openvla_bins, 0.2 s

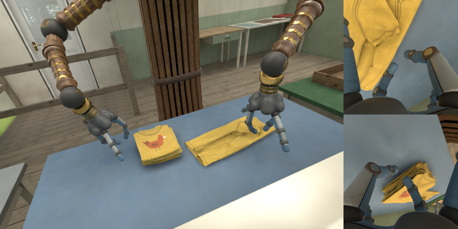R -240 116 833, 50 64 58, 80 -59 -4, 22, tips 0 -21 179, 146 0 158, 0 21 178, -146 0 158. L 382 62 754, 11 84 54, 98 -19 10, 28, tips 0 24 179, 140 0 163, 0 -24 179, -145 0 158. Base. Camera 586, -11 -84 -54

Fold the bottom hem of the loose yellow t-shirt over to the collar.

130 137 135 128 128 128 29 128 128 128 128 128 128 128 128 128 128 128 128 128 128 128 128 128 128 37 128 128 128 128 128 128 128 128 128 128 128 128 128 128 128
